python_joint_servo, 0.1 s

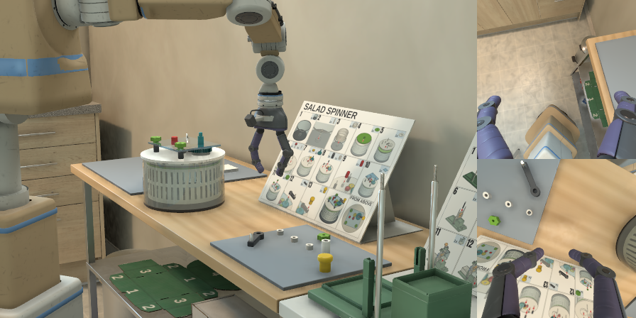R joints 99 72 -124 89 -65 3 36, 317 -536 140, 0 0 -100, 34 94 0, 40, tips 0 -29 146, 0 28 147. L joints 115 17 -126 116 -75 -9 -44, 419 271 251, 34 31 -89, 67 -74 0, 126, tips 0 95 133, 0 -94 134. Torso joints 636. Base. Camera -1197 -1069 500, 91 37 -21, 37 -93 -1
right.servo_j([1.730, 1.265, -2.163, 1.559, -1.128, 0.051, 0.635])
right.gripper.move(0.040)
right.move_thumb(0.000, -0.029, 0.146)
right.move_index(0.000, 0.028, 0.147)
left.servo_j([2.004, 0.302, -2.196, 2.020, -1.302, -0.162, -0.766])
left.gripper.move(0.126)
left.move_thumb(0.000, 0.095, 0.133)
left.move_index(0.000, -0.094, 0.134)
torso.move(0.636)
base.move(0.000, 0.000, 0.000)

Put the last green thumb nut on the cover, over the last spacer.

right.servo_j([1.619, 1.359, -2.123, 1.421, -1.065, 0.074, 0.310])
right.gripper.move(0.041)
right.move_index(0.000, 0.029, 0.147)
left.servo_j([2.004, 0.301, -2.196, 2.019, -1.302, -0.162, -0.767])
left.move_index(0.000, -0.095, 0.133)
